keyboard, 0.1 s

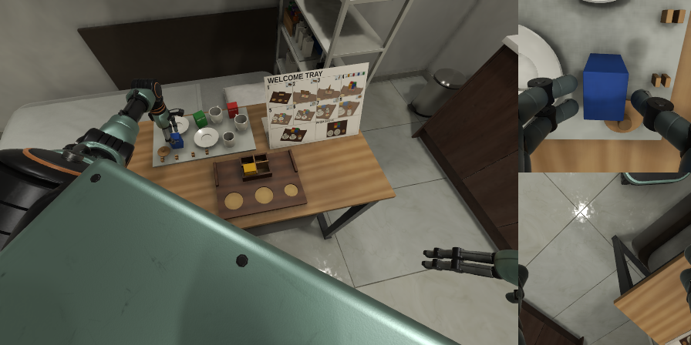R 409 462 19, 0 100 0, -89 0 46, 126, tips 0 -75 146, 12 74 147, -12 74 147. L -362 721 565, 0 100 0, 16 0 -99, 44, tips 0 31 145, 12 -30 146, -12 -30 146. Base. Camera 802, 0 88 47, 100 0 0

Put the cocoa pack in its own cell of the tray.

-
